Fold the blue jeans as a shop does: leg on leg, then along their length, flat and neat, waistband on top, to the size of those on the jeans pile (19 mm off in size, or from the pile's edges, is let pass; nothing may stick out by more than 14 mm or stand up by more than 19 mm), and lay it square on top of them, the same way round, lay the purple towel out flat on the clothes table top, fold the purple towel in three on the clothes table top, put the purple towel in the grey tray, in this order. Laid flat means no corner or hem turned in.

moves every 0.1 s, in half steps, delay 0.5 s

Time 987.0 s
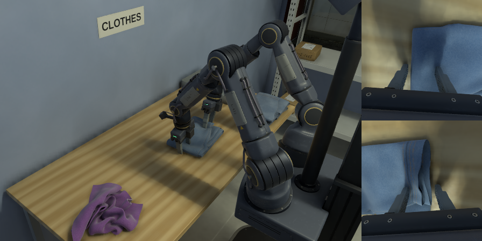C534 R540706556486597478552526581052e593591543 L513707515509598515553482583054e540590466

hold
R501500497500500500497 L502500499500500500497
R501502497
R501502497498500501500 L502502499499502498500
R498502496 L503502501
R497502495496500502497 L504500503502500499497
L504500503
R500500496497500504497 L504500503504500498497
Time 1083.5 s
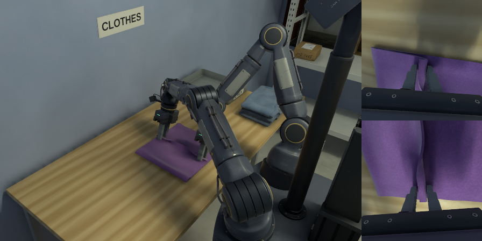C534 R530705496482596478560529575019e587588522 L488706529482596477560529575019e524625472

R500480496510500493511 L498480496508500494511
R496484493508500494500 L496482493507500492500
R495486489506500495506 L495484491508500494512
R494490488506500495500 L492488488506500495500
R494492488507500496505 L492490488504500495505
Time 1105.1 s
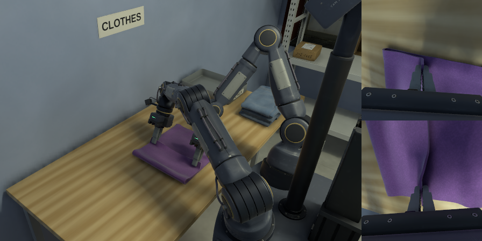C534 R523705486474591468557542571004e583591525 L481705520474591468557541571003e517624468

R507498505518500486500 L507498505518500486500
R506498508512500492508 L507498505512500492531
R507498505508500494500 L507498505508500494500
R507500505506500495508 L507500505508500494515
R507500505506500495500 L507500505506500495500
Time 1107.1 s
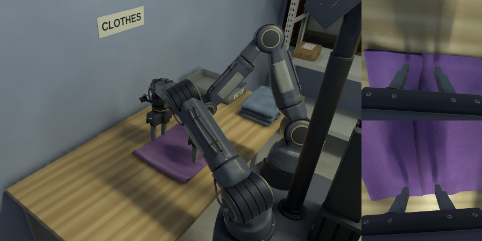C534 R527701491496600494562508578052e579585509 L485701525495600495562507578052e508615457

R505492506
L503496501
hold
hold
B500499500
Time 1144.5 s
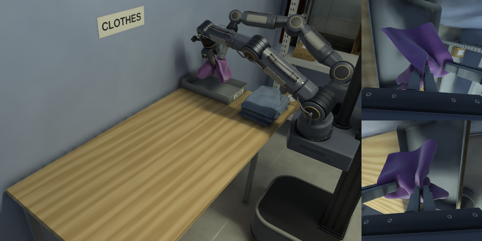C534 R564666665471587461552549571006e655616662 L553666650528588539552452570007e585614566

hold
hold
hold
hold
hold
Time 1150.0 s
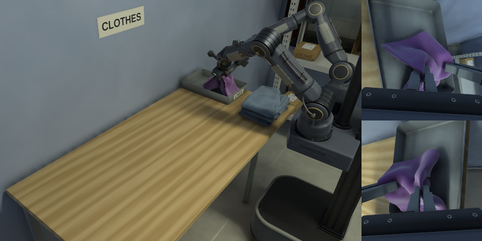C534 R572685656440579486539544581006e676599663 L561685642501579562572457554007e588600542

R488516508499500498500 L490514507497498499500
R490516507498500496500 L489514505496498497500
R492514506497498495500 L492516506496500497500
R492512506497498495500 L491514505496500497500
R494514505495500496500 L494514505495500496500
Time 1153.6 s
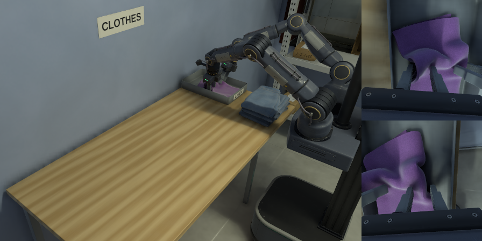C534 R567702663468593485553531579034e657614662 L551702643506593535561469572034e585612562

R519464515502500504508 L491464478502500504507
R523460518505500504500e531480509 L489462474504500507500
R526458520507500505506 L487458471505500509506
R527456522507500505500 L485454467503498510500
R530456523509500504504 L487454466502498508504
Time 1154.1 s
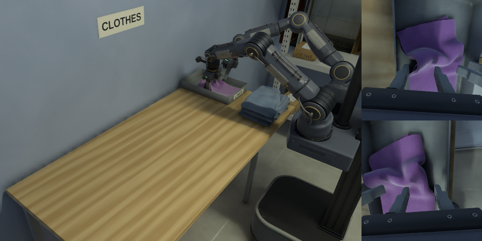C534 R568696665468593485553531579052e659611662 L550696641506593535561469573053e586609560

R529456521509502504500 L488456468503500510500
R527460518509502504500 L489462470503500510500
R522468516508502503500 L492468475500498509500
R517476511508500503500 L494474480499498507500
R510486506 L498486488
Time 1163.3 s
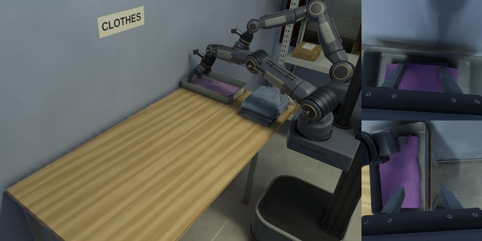C534 R580676675460592497551525582070e676597661 L530704673464589527559500581070e596640593

L501484497
L503476496500502500500
L504468495
L506454490499500498500
L510440484499500498503
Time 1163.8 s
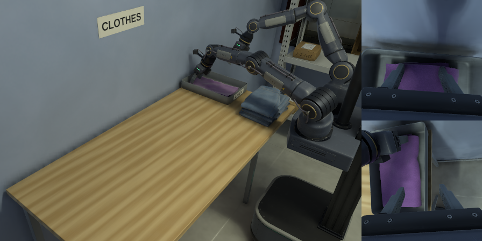C534 R580676675460592497551525582070e676597661 L530705673463589527560500580070e596641593

L513432477499500498500
L516428469498500496509
L517432460497500495500
L516440452497500495507
L515444438495500494500
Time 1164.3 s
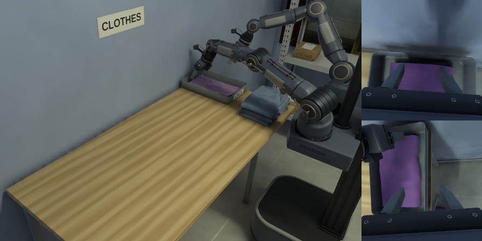C534 R580676675460592497551525582070e676597661 L530696673464589527560500580070e596637593

L514444427495500494506
L514448418495500494500
L516454413494500492505
L516464413494500492500
L517472415495500494500
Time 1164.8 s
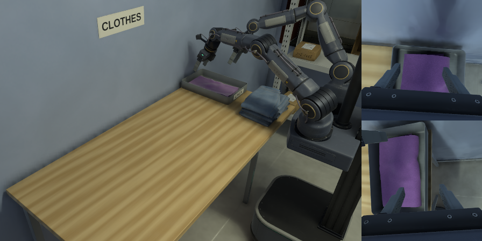C534 R580676675460592497551525582070e676597661 L534679663467591526561499580086e598618585

L516476413495500494500
L516476413494500492504
L517478410494500492500
L518480412495500494500
L518480412495500494500
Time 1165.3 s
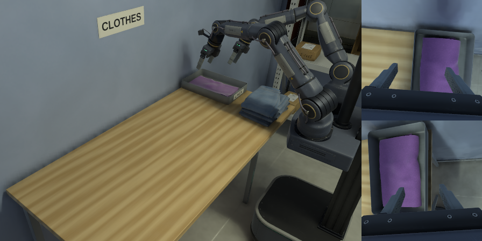C534 R580676675460592497551525582070e676597661 L539667641473594521561499580097e600600568

L516482413495498494504
L514486414495500494500
L515488416495500494500
L516490418495500494500
L516490422495500494503
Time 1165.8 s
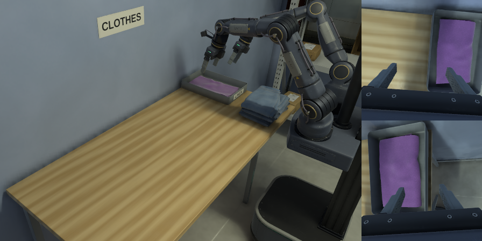C534 R580676675460592497551525582070e676597661 L543662618478596517561500579101e604588550

L513492426495500496500
L512494431497500495500
L512496435497500495500
L511496438495500496500
L511496443
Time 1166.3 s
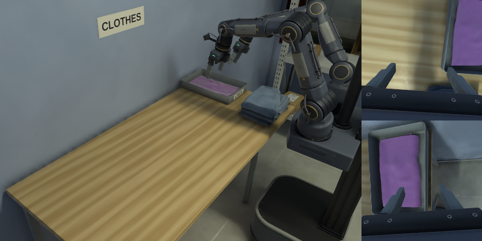C534 R580676675460592497551525582070e676597661 L547659596484598513561500580108e609582535

L508498451496500497500
L506498472
L504500491
hold
L502498499
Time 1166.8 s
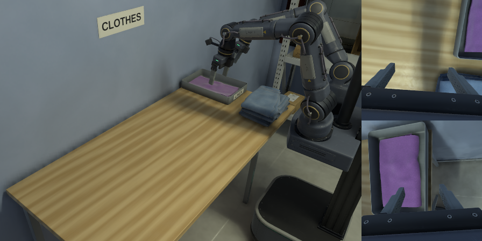C534 R580676675460592497551525582070e676597661 L550657578488599510561500579108e615580524

R504498500500500500504
R519492502501500497500
R533486503502502495508
R547480505503502492500
R555480506503502492511
R561476509504502491500
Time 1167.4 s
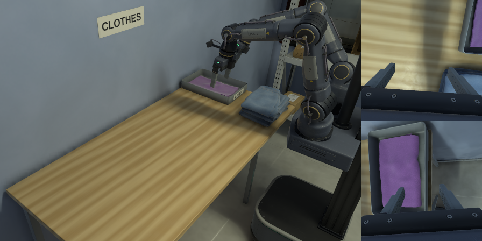C534 R580676675460592497551525582070e676597661 L551657573489599509561500580108e617579520

R568474510503502489507
R573472510503502487500
R575472511504504487506
R574472509504504487500
R576470508504502487506
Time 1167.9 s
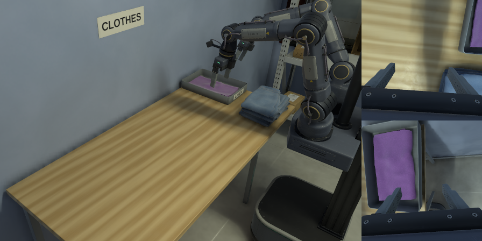C534 R589673676465594499553521582083e682593659 L551657573489599509561500580108e617579520

R573472510503502487500
R570472509503502487504
R564476507503502489500
R558478508503502489504
R548480507503502492500
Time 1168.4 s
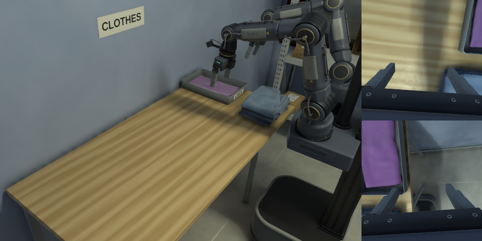C534 R608666679475597504557512581096e694586654 L551657573489599509561500580108e617579521

R539484505503502492500
R523490502
R509496500
hold
hold
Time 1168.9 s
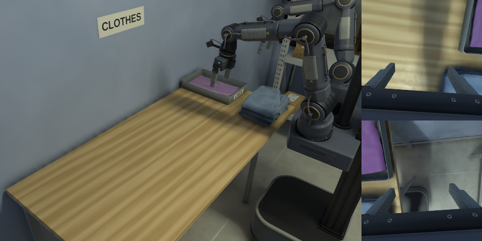C534 R626659682485599507559503580110e704582649 L551657573489599509561500580108e617579521

hold
hold
hold
hold
hold
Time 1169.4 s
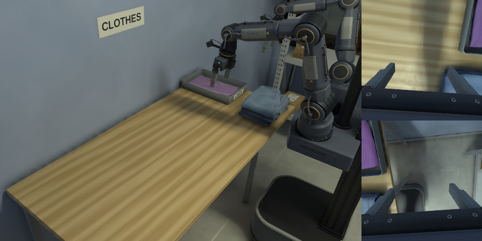C534 R631657683489599508560500580110e707581647 L551657573489599509561500580108e617579521

hold
hold
hold
hold
hold
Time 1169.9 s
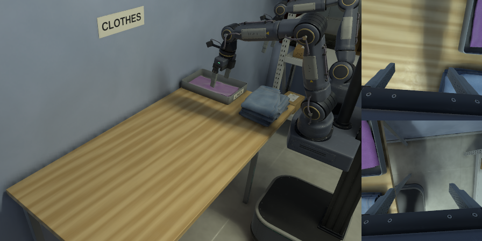C534 R631657683489599508560500580110e707581647 L551657573489599509561500580108e617579521

done
